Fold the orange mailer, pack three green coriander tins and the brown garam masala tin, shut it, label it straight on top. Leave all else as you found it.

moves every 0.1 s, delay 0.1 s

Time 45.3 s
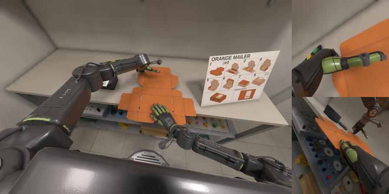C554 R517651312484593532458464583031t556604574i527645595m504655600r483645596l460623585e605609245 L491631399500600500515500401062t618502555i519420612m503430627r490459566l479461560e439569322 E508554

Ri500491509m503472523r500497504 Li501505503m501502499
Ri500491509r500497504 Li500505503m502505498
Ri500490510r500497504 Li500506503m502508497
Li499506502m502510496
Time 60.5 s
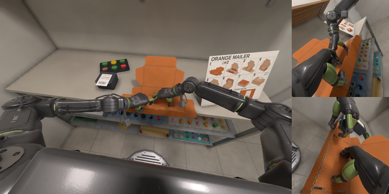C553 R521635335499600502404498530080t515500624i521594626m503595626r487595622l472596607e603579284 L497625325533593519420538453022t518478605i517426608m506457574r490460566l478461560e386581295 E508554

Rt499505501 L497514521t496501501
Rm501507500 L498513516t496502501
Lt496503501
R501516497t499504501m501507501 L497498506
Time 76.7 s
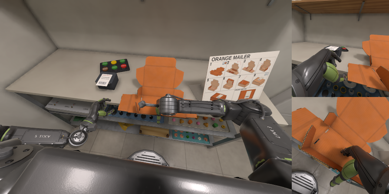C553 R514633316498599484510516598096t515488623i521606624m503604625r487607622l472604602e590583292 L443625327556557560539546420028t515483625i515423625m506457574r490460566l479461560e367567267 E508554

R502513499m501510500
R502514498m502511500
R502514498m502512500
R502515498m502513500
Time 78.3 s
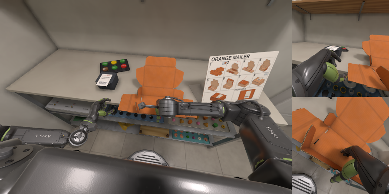C553 R514634317498599488510513599091t516498626i521606624m503602624r487607622l472604602e590584292 L443625327556557560539546420028t515483625i515423625m506457574r490460566l479461560e367567267 E508554

Rt501513501
Rt500513501
Rt500514500
Rt500513499
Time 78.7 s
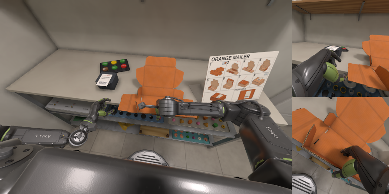C553 R514634317498599487510513599077t518512627i521606624m503602624r487607622l472604602e590584292 L443625327556557560539546420028t515483625i515423625m506457574r490460566l479461560e367567267 E508554

Rt500513499m501504501
Rt499512499
hold
hold
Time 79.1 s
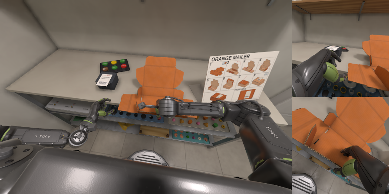C553 R514634317498599487510513599063t518526627i521606624m503602623r487607622l472604602e590584292 L443625327556557560539546420028t515483625i515423625m506457574r490460566l479461560e367567267 E508554

R502510499487500502500
R502508501480500502500
R502506502478499503500
R502507501479499503500
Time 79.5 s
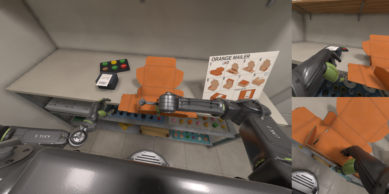C553 R514633317497598478511522597058t517530626i521606624m503601623r487607622l472604602e589583293 L443625327556557560539546420028t515483625i515423625m506457574r490460566l479461560e367567267 E508554

R502509500484499502500
R502512497489499501500
R502513496
Rm501503501
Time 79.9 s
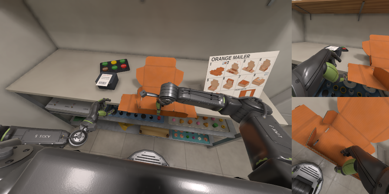C553 R514631318495594466510534593058t517530626i521605624m503601624r487607622l472604602e589582294 L443625327556557560539546420028t515483625i515423625m506457574r490460566l479461560e367567267 E508554

L501501502
L503510503e504506509
L505521504e507514514
L505526506e509518515
L506525505e510518515
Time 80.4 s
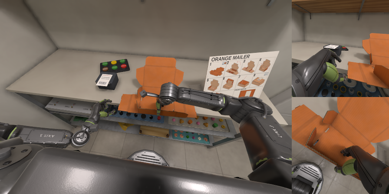C553 R514631318495594466510534593057t517530626i521605624m503600624r487607622l472604602e589582293 L444630328556557560539546420028t515483625i515423625m506457574r490460566l479461560e369570270 E508554

L509517508e509515512
L511508511e507511509
L512502511499500500500e505506508
L511498511497500499500
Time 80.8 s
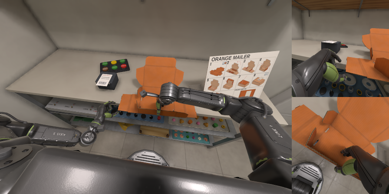C553 R514631318495594466510534593057t517530626i521605624m503600624r487607622l472604602e589582293 L447637331556557560539546420028t515483625i515423625m506457574r490460566l479461560e373576275 E508554

L507492509493501497500
L504486507489503496500
L503486506487506495500
L504490506486509495500
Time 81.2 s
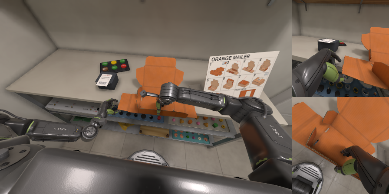C553 R514631318495594466510534593057t517530626i521605624m503600624r487607622l472604602e589582293 L450634334559560554539537416029t515484625i515423625m506457574r490460566l479461560e372573275 E508554

L505494507487512496500
L506498508488514497500
L507500509489514498500
L507501510489514498500
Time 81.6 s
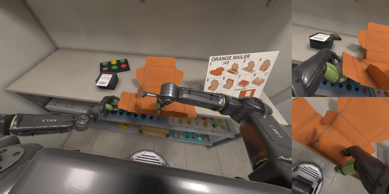C553 R514631318495594466510534593058t517530626i521605624m503601624r487607622l472604602e589582293 L452632335570564531526517405031t514485625i515423625m506457574r490460566l479461560e369565272 E508554

L510501511490514499500t501497500
L515501511492514501500t502496500
L520502512495513503500
L522503512497511505500t502496500
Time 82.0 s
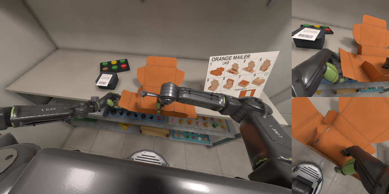C553 R515631318495594466510534593059t517530626i520606624m503601624r487607622l472604602e590582293 L456632338575566506506503400031t514485624i515423625m506457574r490460566l479461560e370563274 E508554

L521502512499510505500
L518501513500510504500t502498500
L513500515501508503500
Rm501501501 L509497516502507501500t501500500
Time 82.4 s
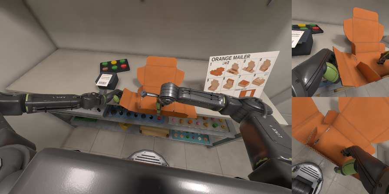C553 R515631318495594466510534594060t518529627i520606624m503601624r487607622l472604602e589582293 L464633342571570493489500401027t515482624i515423625m506457574r490460566l479461560e375561286 E508554

L507496516502507500500t500502500
L507496516502506499500t499502500
L508496517502506499500
L509497516501507500500
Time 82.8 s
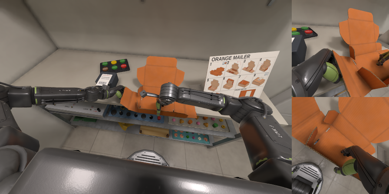C553 R514631318495594466510534594062t518527627i520607624m503602623r487608622l472604602e589582293 L467632349571570488480503402028t516483624i515423625m506457574r490460566l479461560e378561291 E508554

L511496516497509501500
L513496515493511502500
L514497515490511503500
L515498514489511504500
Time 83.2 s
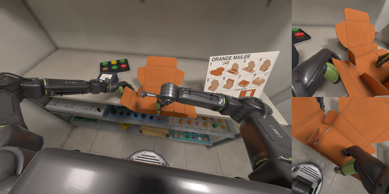C553 R515631318495594466510534594061t518528627i520607624m503602623r487608622l472604602e590582293 L471630355568569476467499406029t515484624i515423625m506457574r490460566l479461560e385558300 E508554

L514498514489511504500
L513497512490510503500
L509498508494507502500
L504499503
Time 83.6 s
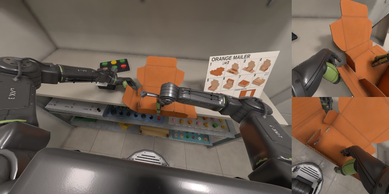C554 R514631318495594466510534594059t518529627i520606624m503601624r487607622l472604602e589582293 L476629359559566454452483414029t514484624i515423625m506457574r490460566l479461560e398553311 E508554

hold
hold
Lt502499500
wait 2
L501500500
Lt502499500
hold
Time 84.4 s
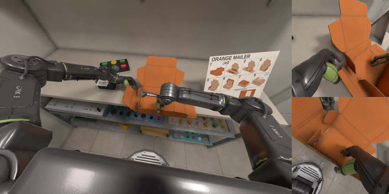C554 R514631318495594466510534593059t518529627i520606624m503601624r487607622l472604602e589582293 L477629360558566452450482415029t515484624i515423625m506457574r490460566l479461560e400553312 E508554

hold
L506500505500501500500
L510500509499503499500
L514499507496505500500t502498500
L516498504493506500500
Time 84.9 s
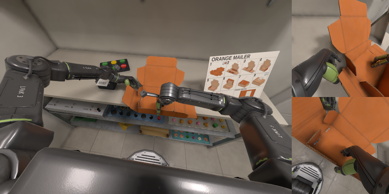C553 R514631318495594466510534593059t517529627i520606624m503601624r487607622l472604602e589582293 L479629362557565450448481417030t515485624i515423625m506457574r490460566l479461560e403555314 E508554

L518498501491506500500
L517498499491506500500
L512497494496504498500t502497500
L509496487502502495500t502497500
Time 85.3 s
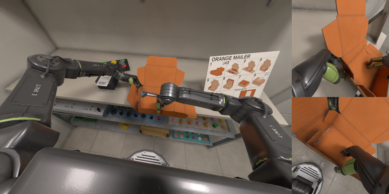C554 R514631318495594466510534593059t518530627i520606624m503601624r487607622l472604602e589581293 L484628362553558438441472424029t515484624i515423625m506457574r490460566l479461560e413557319 E508554

L504495483506500494500
Rm501501501 L500495482508498493500
L500495482508497492500t503500500i500502500
L501495482508496493500t502501500
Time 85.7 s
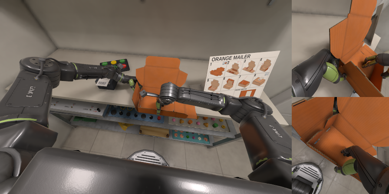C554 R514631318495594466510534593059t517530627i520606624m503601624r487607622l472604602e589581293 L486627357558558442439483423027t515481624i515421625m506457574r490460566l479461560e406558315 E508554

L504494485506492495500t503502500
L505495489504488497500i501504500
L504497492502491498500t503502500i501505500
Lt502499500i501503500
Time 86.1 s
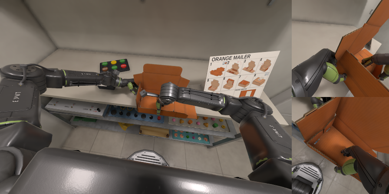C554 R514631318495594466510534593058t517530626i520606624m503601624r487607622l472604602e589581293 L487625353568558455448495415029t515483624i514419626m506457574r490460566l479461560e396559309 E508554

Lt501494500i501507500m500500499r500500499l500500499
Lt501489499i502512499m500500497r500500497l500500497
L503499497498501500500t502484498i503518498l501500497
L503498499492501500500i502517498m500500497r500500497
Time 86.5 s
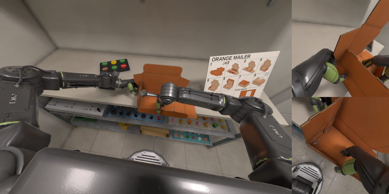C554 R515631318495594466510534593058t517530626i520606624m503601624r487607622l472604602e589581293 L487625352570558458451496413029t514482624i514419626m506457573r490460565l478461559e395560308 E508554

L503497501485502501500t503489498i502515498m500500497r500500497l501499498
L504495501482502501500t503495499i501510498m500500497l501499498
L504494501481501502500t504500500i501506499m500500497r500500497l500500498
L504494500481499504500t505502501i501503500m500500497r500500497l500500498
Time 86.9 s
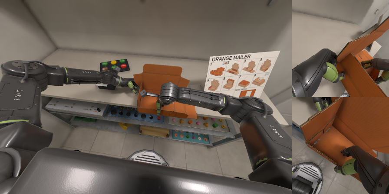C554 R514631318495594466510534593058t517530626i520606624m503601624r487607622l472604602e589581292 L487624353568550447449480416020t511475623i514422625m506456569r490460562l479460555e400557311 E508554

L504494500483496506500t505504501i501502500r500499498l500499498
L504495498485492506500i501501500m500499500r500499500l500499500
L505495497488489505500t505503501m500500502r500499502l500500502
L505496496492485504500i500501500m500500503
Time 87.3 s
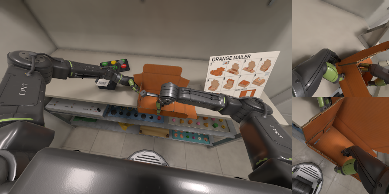C554 R514631318495594466510534593058t517530626i520606624m503601624r487607622l472604602e589581292 L488622354569540439456457421024t509479624i515422625m506456567r490459559l479459553e405551315 E508554

L506497494497483503500t508503501m500500503r500500503l500501503
L507498492503483502500t510504501i500502500m500500503e490487493
L509499491509485502500t510505501i500501500m500500505r500500502e487496492
L511501490513488503500t512506502r500500502l500500502
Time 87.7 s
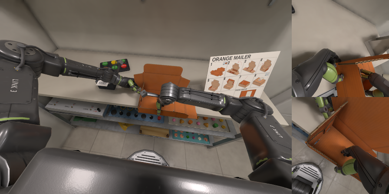C554 R515631318495594466510534593058t517530626i519606624m502601624r487607622l472604602e590581292 L488621354579541455476452415024t504479623i515423625m506456570r490459563l478460557e404543313 E508554

Rt499504499i502500500 L511502490512492503500t514506502i500499500r500500502
Rt499506499 Lt515506502r500500502
Rt499507498 Lt514506502l501500501
Lt513506502r500501501
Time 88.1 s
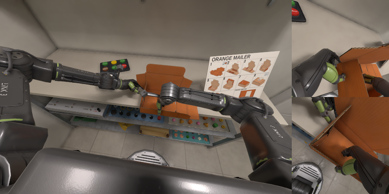C553 R515631318495594466511534593056t516532626i516606623m503599624r487607622l472604602e590582293 L489622354582549471488465407026t511481623i515423625m506456574r490459565l478460558e398546310 E508554

R502500501500500500500t500506499 L502499500500500500500t513507502
L502499500t513507501
Lt509506501
Rt500504499
